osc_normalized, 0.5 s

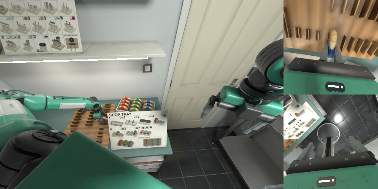R 403 -130 524, 0 0 -100, 0 -100 0, 110. L 397 554 84, 1 1 -100, 86 50 1, 17. Base. Head 26 43. Camera 129 39 810, 66 32 -68, 44 -90 0

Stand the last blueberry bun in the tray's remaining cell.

[-0.003, -0.001, 0.001, 0.000, 0.000, 0.000, -1.00, 0.081, -0.059, 0.419, 0.001, 0.000, -0.014, 0.73, 0.000, 0.000, 0.000, 0.000, 0.000]
